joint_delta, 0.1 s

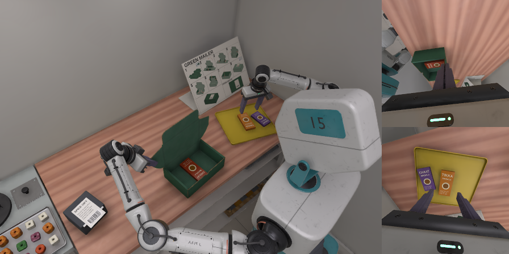R joints 98 63 -85 97 86 -97 61, 498 -378 108, 15 -8 -99, 47 88 0, 75. L joints 87 38 -63 59 108 -99 -65, 573 202 157, -3 -57 -82, 100 -3 -2, 2. Torso joints 313. Base. Camera 2 571 1108, 47 -48 -74, -72 -69 0

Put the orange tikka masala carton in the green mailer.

R494502498502497506501497 L500500500499500500500498 B500500500
